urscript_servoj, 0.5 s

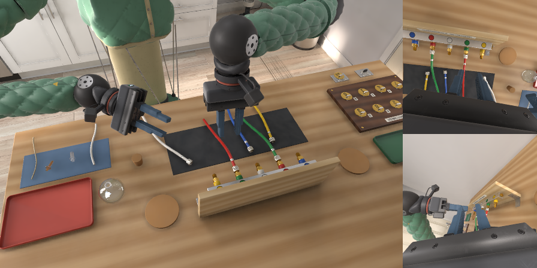R joints 68 56 -76 129 -2 -34 -49, 752 -85 206, 79 61 -4, 36 -51 -78, 26. L joints 84 33 -72 103 -105 96 53, 814 57 195, 26 -7 -96, -23 -97 1, 28. Torso joints 607. Camera 1117 -150 675, -53 24 -81, 40 92 1
servoj([1.1918, 0.9785, -1.3279, 2.2521, -0.0408, -0.5874, -0.8620]) # right
rq_move(194) # right
servoj([1.4667, 0.5763, -1.2539, 1.7959, -1.8252, 1.6761, 0.9319]) # left
rq_move(190) # left
set_torso([0.607])

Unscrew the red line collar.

servoj([1.4361, 0.8060, -1.5397, 2.2397, 0.2518, -0.9640, -1.1597]) # right
servoj([1.4429, 0.5069, -1.3603, 1.6718, -1.9347, 1.7186, 0.9589]) # left
